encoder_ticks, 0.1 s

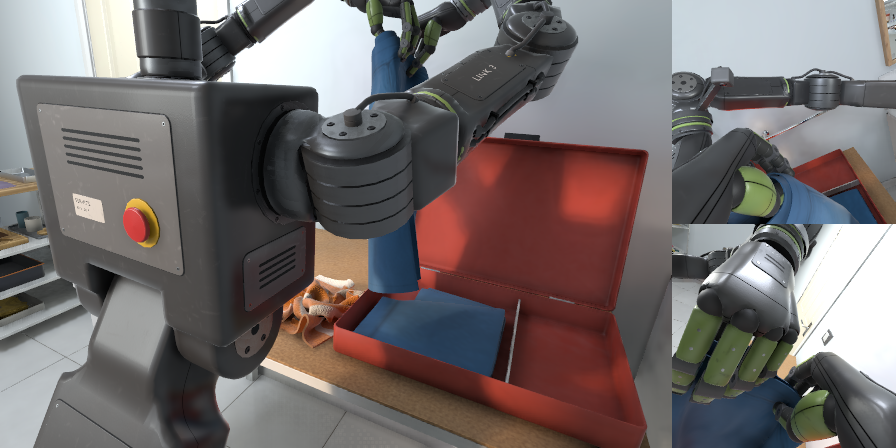R joints 113 22 -73 45 129 -95 -34, 532 -93 540, -14 20 -97, 24 96 17, 0, tips 17 46 121, 22 62 126, 4 58 125, -12 55 122, -27 56 109. L joints 112 11 -65 67 123 -77 -11, 430 -97 566, -14 -27 -95, -14 96 -25, 0, tips 14 -47 121, 21 -59 126, 4 -57 125, -13 -53 123, -27 -54 109. Torso joints 470. Base. Camera -284 -370 501, 84 44 -33, 48 -88 4
3336,2304,1218,2564,3514,972,1664,0,17,46,121,22,62,126,4,58,125,-12,55,122,-27,56,109,3325,2176,1312,2806,3450,1175,1924,0,14,-47,121,21,-59,126,4,-57,125,-13,-53,123,-27,-54,109,470,0,0,2048

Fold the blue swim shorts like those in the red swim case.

3337,2298,1221,2545,3510,931,1614,0,18,65,112,20,44,119,4,52,122,-12,55,121,-27,56,109,3336,2143,1307,2782,3447,1145,1896,0,18,-67,111,20,-41,119,5,-49,122,-13,-52,122,-27,-53,109,470,0,0,2048
